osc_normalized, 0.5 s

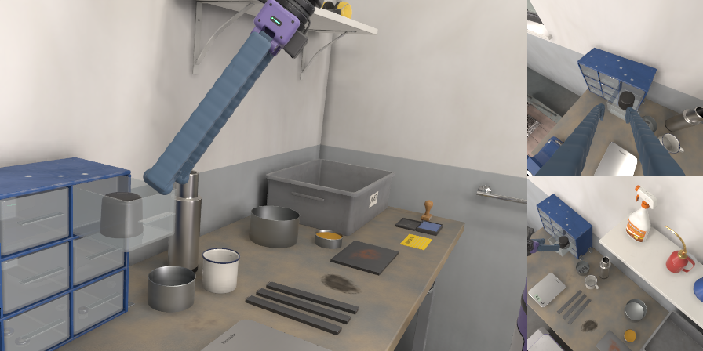R 675 291 336, 47 26 -85, 39 -92 -6, 70. Camera 175 883 513, 47 -85 -22, -86 -50 8

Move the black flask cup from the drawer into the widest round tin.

[0.269, 0.001, 0.037, -0.283, 0.312, 0.273, 0.37]
